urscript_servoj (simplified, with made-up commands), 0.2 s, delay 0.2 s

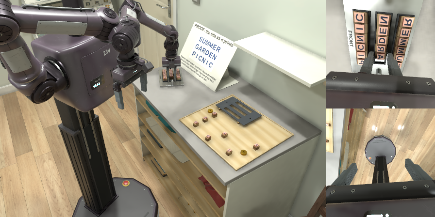R joints 160 21 -114 125 -51 55 -160, 306 -29 426, 0 0 -100, 0 -100 0, 110. L joints 88 134 -127 80 -52 7 -12, -24 663 40, 0 0 -100, 78 63 0, 30. Torso joints 819. Base. Camera 887 -610 1004, -48 62 -62, 81 59 -4
right: servoj([2.7907, 0.3673, -1.9815, 2.1864, -0.8864, 0.9534, -2.7868])
right: rq_move(0)
left: servoj([1.5334, 2.3316, -2.2142, 1.4032, -0.9115, 0.1306, -0.2145])
left: rq_move(186)
set_torso([0.819])
set_base([0.000, 0.000, 0.0000])

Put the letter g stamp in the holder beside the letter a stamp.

right: servoj([2.7898, 0.3671, -1.9823, 2.1866, -0.8860, 0.9520, -2.7869])
left: servoj([1.4562, 2.3691, -2.1091, 1.5277, -0.9568, 0.1068, -0.2385])
